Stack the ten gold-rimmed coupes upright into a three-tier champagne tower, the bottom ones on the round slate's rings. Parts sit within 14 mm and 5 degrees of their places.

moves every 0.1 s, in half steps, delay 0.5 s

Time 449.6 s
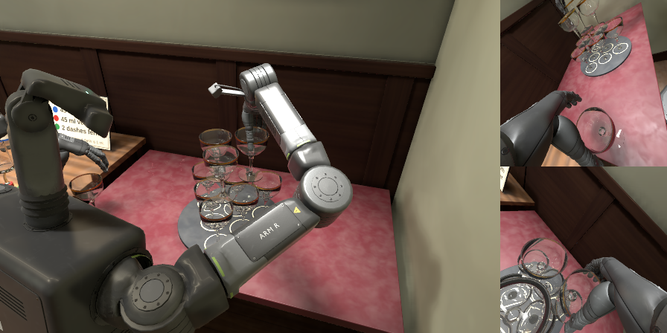C533 R497610455500600500497500600092t515488623i521595625m504596625r488592622l473589609e531595368 L368643456501600500407501462096t515519620i521388621m504387621r487387618l472389598e289603396

R492516493 L499530497
R494516494 L502534497t500495502i500504502m500502502r500502501l500508505
R494516494 L500534496t500490504i500509504m500508504r500507504l501512507
R498510496 L500530496t500488504i500512504m500512503r500511504l501512507
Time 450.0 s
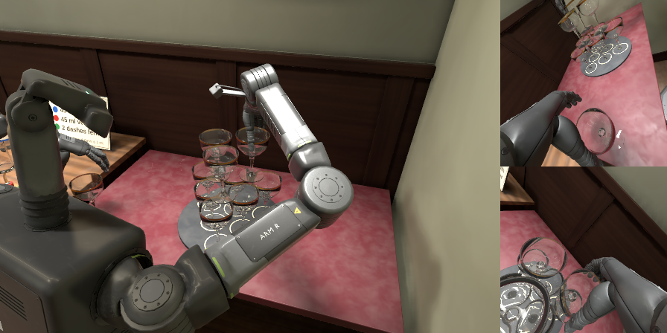C533 R498610455500600500497500600092t515488623i521595625m504596625r488592622l473589609e531595368 L368643456501600500407501462096t515519620i521388621m504387621r487387618l472389598e289603396

R498506496 L501522498t499491503i500511503m500512502r500511502l500505503
R500504496t499510503i499492501m500495500 L501514498t499494501i500508501m500511500r500510501l500503502
Rt500503501i500497500m500498500r500499500 Lt500508497i500502500m500506500r500505500l500503501
R501502498t501500500i500501500m500501500r500501500 Lt500505498i500502500m501500500r500506500l500504502
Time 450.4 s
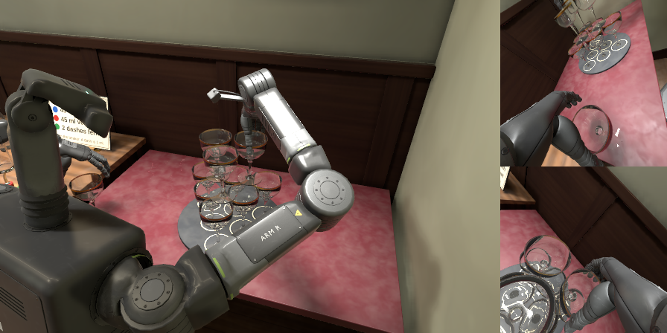C533 R496613454500600500497500600092t515488623i521595625m504596625r488592622l473589609e532597367 L368649456499600500407499462096t515518620i521388621m504387622r487387618l472391599e289602396

Rt501500500i500502500m500502500r500502500l500502500 Lt500498501i500503501m500500501r500505500
Rt500499500i500502500m500502500r500503500l500503499 Lt500491503i500505502m500501501
Rt499498499i500502500m500503500r500503500 Lt500489503i500506501m500503500
Rt499493497i500506500m500507500r500507500l500507497 Lt500491502i500507501
